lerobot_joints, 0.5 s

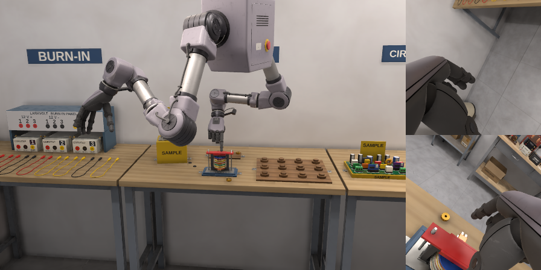R joints -22 23 117 58 -100 -97, 215 -269 135, 0 0 -100, -37 93 0, 71, tips 14 -12 123, 26 104 125, 5 44 75, -11 40 66, -27 37 59. L joints -10 35 139 14 -100 15, 361 395 352, -16 28 -95, -99 -2 16, 96, tips 15 12 123, 26 -105 124, 5 -106 125, -16 -106 122, -40 -102 103. Torso joints 718. Base. Camera -600 1405 686, 46 -85 -26, -88 -47 -2
{"right_j1.pos": -21.9, "right_j2.pos": 22.6, "right_j3.pos": 117.2, "right_j4.pos": 57.6, "right_j5.pos": -99.8, "right_j6.pos": -96.9, "right_grip.pos": 74, "right_thumb_x.pos": 14.4, "right_thumb_y.pos": -12.1, "right_thumb_z.pos": 123.0, "right_index_x.pos": 25.7, "right_index_y.pos": 103.6, "right_index_z.pos": 125.0, "right_middle_x.pos": 5.0, "right_middle_y.pos": 43.7, "right_middle_z.pos": 75.5, "right_ring_x.pos": -11.3, "right_ring_y.pos": 40.1, "right_ring_z.pos": 65.6, "right_little_x.pos": -27.0, "right_little_y.pos": 37.4, "right_little_z.pos": 59.4, "left_j1.pos": -9.8, "left_j2.pos": 34.6, "left_j3.pos": 139.0, "left_j4.pos": 14.1, "left_j5.pos": -100.3, "left_j6.pos": 14.8, "left_grip.pos": 100, "left_thumb_x.pos": 15.0, "left_thumb_y.pos": 12.0, "left_thumb_z.pos": 123.1, "left_index_x.pos": 25.9, "left_index_y.pos": -105.4, "left_index_z.pos": 124.4, "left_middle_x.pos": 5.0, "left_middle_y.pos": -106.2, "left_middle_z.pos": 125.3, "left_ring_x.pos": -16.1, "left_ring_y.pos": -106.4, "left_ring_z.pos": 121.7, "left_little_x.pos": -39.7, "left_little_y.pos": -102.0, "left_little_z.pos": 103.2, "t1.pos": 718.4, "forward.pos": 0.0, "left.pos": 0.0, "turn_left.pos": 0.0}

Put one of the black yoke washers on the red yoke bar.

{"right_j1.pos": -23.6, "right_j2.pos": 28.0, "right_j3.pos": 119.2, "right_j4.pos": 62.5, "right_j5.pos": -90.4, "right_j6.pos": -85.2, "right_grip.pos": 58, "right_thumb_x.pos": 15.3, "right_thumb_y.pos": -0.2, "right_thumb_z.pos": 124.1, "right_index_x.pos": 25.1, "right_index_y.pos": 91.9, "right_index_z.pos": 125.7, "right_middle_x.pos": 5.0, "right_middle_y.pos": 43.2, "right_middle_z.pos": 74.3, "right_ring_x.pos": -11.5, "right_ring_y.pos": 40.1, "right_ring_z.pos": 65.7, "right_little_x.pos": -27.3, "right_little_y.pos": 37.4, "right_little_z.pos": 59.5, "left_j1.pos": -9.7, "left_j2.pos": 34.6, "left_j3.pos": 139.0, "left_j4.pos": 14.0, "left_j5.pos": -100.4, "left_j6.pos": 14.7, "left_grip.pos": 100, "left_thumb_x.pos": 15.0, "left_thumb_y.pos": 12.0, "left_thumb_z.pos": 123.1, "left_index_x.pos": 25.9, "left_index_y.pos": -105.4, "left_index_z.pos": 124.4, "left_middle_x.pos": 5.0, "left_middle_y.pos": -106.2, "left_middle_z.pos": 125.3, "left_ring_x.pos": -16.1, "left_ring_y.pos": -106.3, "left_ring_z.pos": 121.7, "left_little_x.pos": -39.7, "left_little_y.pos": -102.0, "left_little_z.pos": 103.2, "t1.pos": 718.4, "forward.pos": 0.0, "left.pos": 0.0, "turn_left.pos": 0.0}
